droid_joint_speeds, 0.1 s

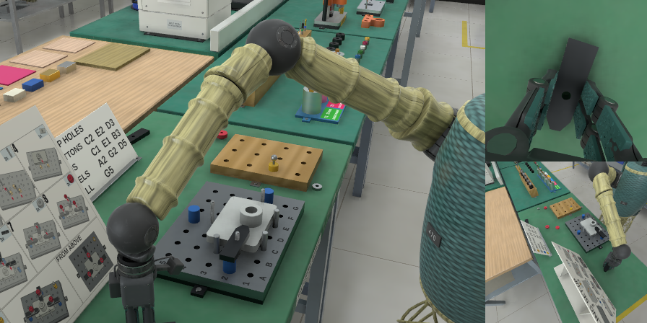R joints 121 1 44 77 -43 -62 49, 826 111 22, -1 0 -100, -1 100 0, 33. Torso joints 584. Base. Camera 788 909 815, -16 -86 -48, -99 16 3

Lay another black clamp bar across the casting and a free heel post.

[0.06, 0.02, 0.01, 0.03, 0.03, -0.03, 0.00, 0.78, 0.001, 0.000, 0.000, 0.00]
